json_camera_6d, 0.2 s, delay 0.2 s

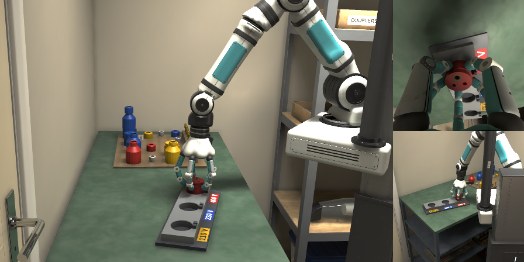R -3 162 1343, -7 98 19, 24 21 -95, 50, tips 0 -33 146, 32 -10 146, 20 27 146, -20 27 146, -31 -10 146. Base. Camera 581, 4 -96 -27
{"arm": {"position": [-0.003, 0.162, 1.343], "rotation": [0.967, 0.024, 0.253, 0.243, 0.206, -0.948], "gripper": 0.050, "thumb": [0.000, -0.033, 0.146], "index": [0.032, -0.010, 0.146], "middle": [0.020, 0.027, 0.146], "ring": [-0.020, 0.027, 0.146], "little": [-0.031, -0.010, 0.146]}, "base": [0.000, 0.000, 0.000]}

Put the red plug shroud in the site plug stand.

{"arm": {"position": [-0.003, 0.164, 1.343], "rotation": [0.967, 0.025, 0.252, 0.242, 0.205, -0.948], "gripper": 0.055, "thumb": [0.000, -0.036, 0.145], "index": [0.034, -0.011, 0.146], "middle": [0.021, 0.030, 0.147], "ring": [-0.021, 0.028, 0.146], "little": [-0.033, -0.011, 0.145]}, "base": [0.000, 0.000, 0.000]}
